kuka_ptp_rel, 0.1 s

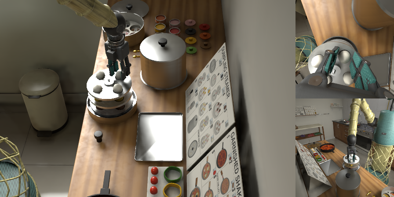R joints 131 8 15 96 -26 -40 -21, 788 -161 162, 0 1 -100, 71 -70 -1, 43. Torso joints 742. Camera 621 -1546 1348, 14 70 -70, 97 -24 -5

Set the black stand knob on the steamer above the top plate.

PTP_REL {A1 0.68, A2 0.67, A3 0.03, A4 0.53, A5 -0.41, A6 -0.45, A7 -1.00}
